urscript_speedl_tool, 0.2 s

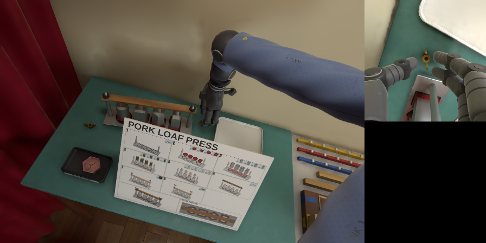R 191 736 519, 0 100 0, 17 0 -99, 25, tips 0 -25 177, 15 23 178, -15 23 178. Base. Camera 1608, 11 83 55, 99 -13 0

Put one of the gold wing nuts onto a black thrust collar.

speedl(in_tool([-0.001, -0.001, 0.007, 0.00, 0.00, -0.09]), a=5)
rq_move(212)
set_thumb([0.000, 0.000, 0.000])
set_index([0.000, 0.000, 0.000])
set_middle([0.000, 0.000, 0.000])
set_base([0.000, 0.000, 0.00])
